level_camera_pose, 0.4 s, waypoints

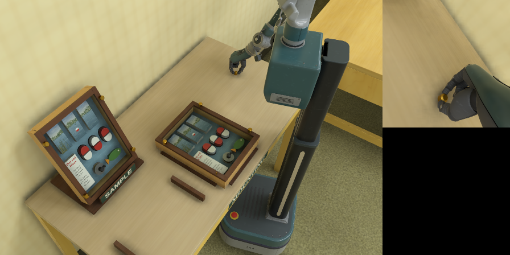R 232 1307 1443, 0 100 0, -100 0 9, 4, tips 15 34 124, 16 61 125, 7 43 71, -9 40 63, -21 40 57. Base. Camera 1326, 0 77 63, 100 0 0
R558827611500600500400500509004t500500500i500500500m500500500r500500500l500500500 B500500500

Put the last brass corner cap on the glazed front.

R556811608499600501400499508000t501510497i502490497m500500495r500500496l500501497
